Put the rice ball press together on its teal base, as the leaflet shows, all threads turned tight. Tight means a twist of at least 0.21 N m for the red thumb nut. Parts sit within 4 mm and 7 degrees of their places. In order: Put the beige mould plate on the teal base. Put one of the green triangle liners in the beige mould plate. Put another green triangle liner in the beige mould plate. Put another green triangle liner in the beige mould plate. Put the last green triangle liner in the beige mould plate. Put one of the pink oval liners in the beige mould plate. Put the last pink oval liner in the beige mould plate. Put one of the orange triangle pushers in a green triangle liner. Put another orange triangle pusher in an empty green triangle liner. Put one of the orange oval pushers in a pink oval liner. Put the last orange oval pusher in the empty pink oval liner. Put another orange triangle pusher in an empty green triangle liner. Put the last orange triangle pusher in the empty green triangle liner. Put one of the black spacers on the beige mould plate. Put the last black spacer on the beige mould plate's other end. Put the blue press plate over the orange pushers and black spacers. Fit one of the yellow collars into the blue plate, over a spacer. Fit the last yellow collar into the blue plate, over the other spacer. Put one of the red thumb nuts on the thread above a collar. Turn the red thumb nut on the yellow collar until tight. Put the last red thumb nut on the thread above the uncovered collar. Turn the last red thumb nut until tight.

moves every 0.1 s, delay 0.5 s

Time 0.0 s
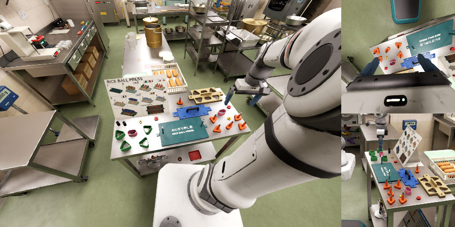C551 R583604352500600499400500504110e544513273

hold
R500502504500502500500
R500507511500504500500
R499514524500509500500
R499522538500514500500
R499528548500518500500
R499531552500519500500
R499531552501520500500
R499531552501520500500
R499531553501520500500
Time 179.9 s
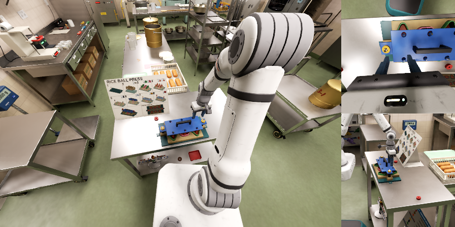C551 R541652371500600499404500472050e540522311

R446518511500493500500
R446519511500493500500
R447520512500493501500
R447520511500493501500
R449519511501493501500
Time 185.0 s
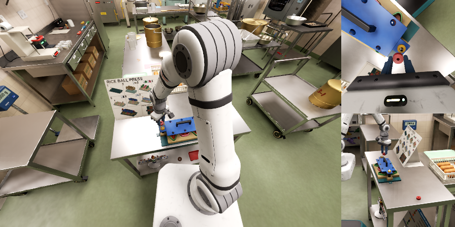C551 R487654356500600499442499418030e518522305

R500500500500500500500
hold
hold
R500501500
R500502499
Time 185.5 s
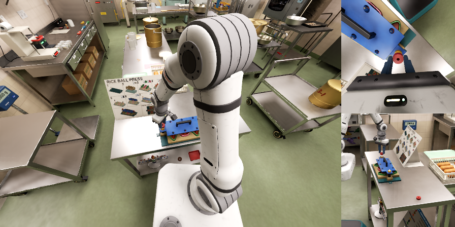C551 R488654353500600500446500416030e519522304

R500506499
R500508500
R500508500
R500506500
hold
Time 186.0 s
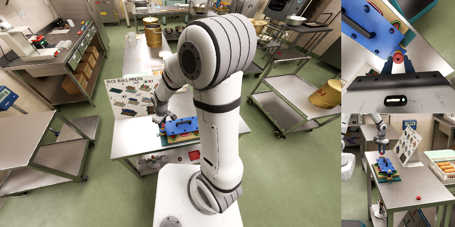C551 R489654353500600500445500416030e519522304

R500502499
hold
hold
R500501499499520500500
R500501499499541500500
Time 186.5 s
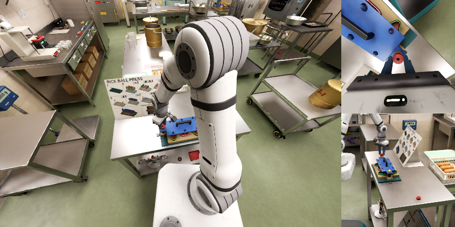C551 R488657353500600500445500416029e518523306

R500501500499553500500
R500501500499555500504
R500501500499555500500
R500501500500555500500
R500501500500555500500
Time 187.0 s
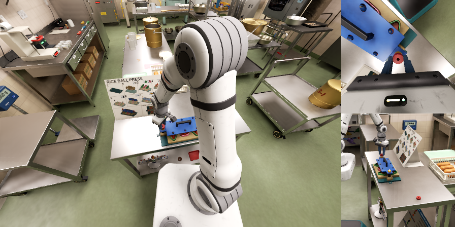C551 R488657353500600500438499421029e518523306

R501501500500555500500
R501501500500555500500
R501501500500555500500
R501501500499555500500
R501501500499555500500
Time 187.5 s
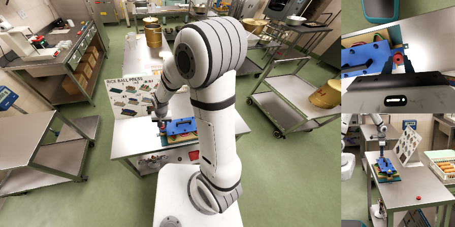C551 R488657353500600499401500511029e518523307

R501501500500555500500
R501501499500555499500
R501501499499555499500
R501501499499556500500
R501501499499556500500
